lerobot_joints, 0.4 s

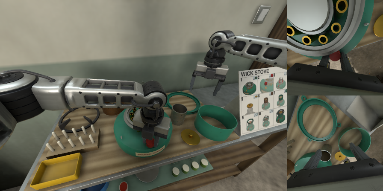R joints 107 55 -101 79 -81 94 -120, 502 -356 183, 0 0 -100, -59 -81 0, 90. L joints 92 1 -97 95 -88 83 -116, 351 -78 83, 0 0 -100, -49 -87 0, 33. Torso joints 383. Base. Camera 127 -15 453, 81 -13 -58, -17 -99 0
{"right_j1.pos": 106.7, "right_j2.pos": 54.7, "right_j3.pos": -101.1, "right_j4.pos": 79.1, "right_j5.pos": -81.2, "right_j6.pos": 94.2, "right_j7.pos": -120.1, "right_grip.pos": 82, "left_j1.pos": 92.1, "left_j2.pos": 1.3, "left_j3.pos": -96.7, "left_j4.pos": 95.0, "left_j5.pos": -88.5, "left_j6.pos": 83.1, "left_j7.pos": -116.2, "left_grip.pos": 30, "t1.pos": 382.9, "forward.pos": 0.0, "left.pos": 0.0, "turn_left.pos": 0.0}

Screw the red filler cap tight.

{"right_j1.pos": 106.7, "right_j2.pos": 54.6, "right_j3.pos": -101.1, "right_j4.pos": 79.1, "right_j5.pos": -81.2, "right_j6.pos": 94.2, "right_j7.pos": -120.1, "right_grip.pos": 82, "left_j1.pos": 92.3, "left_j2.pos": 1.5, "left_j3.pos": -96.9, "left_j4.pos": 95.1, "left_j5.pos": -88.4, "left_j6.pos": 83.0, "left_j7.pos": -70.9, "left_grip.pos": 43, "t1.pos": 382.9, "forward.pos": -0.1, "left.pos": 0.1, "turn_left.pos": 0.0}
